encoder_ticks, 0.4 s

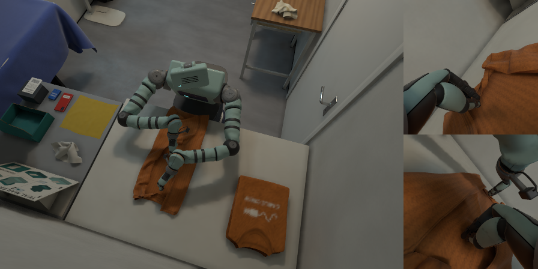R joints 99 41 -63 124 90 -127 134, 519 -7 15, 10 1 -100, 99 10 10, 0, tips 10 41 101, 17 35 103, 1 42 106. L joints 102 40 -65 84 61 -71 78, 731 0 42, 30 -9 -95, -91 28 -32, 0, tips 13 -35 105, 18 -43 105, 3 -42 105. Torso joints 74. Base. Camera 936 275 1315, -40 -11 -91, -29 96 1
3171,2519,1331,3463,3072,603,3575,0,10,41,101,17,35,103,1,42,106,3214,2508,1306,3005,2739,1240,2934,0,13,-35,105,18,-43,105,3,-42,105,74,0,0,2048

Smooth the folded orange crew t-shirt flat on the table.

3162,2519,1330,3463,3060,608,3569,0,15,57,94,16,23,96,4,32,100,3214,2508,1306,3004,2739,1240,2933,1,13,-38,104,18,-39,104,4,-40,105,74,0,0,2048
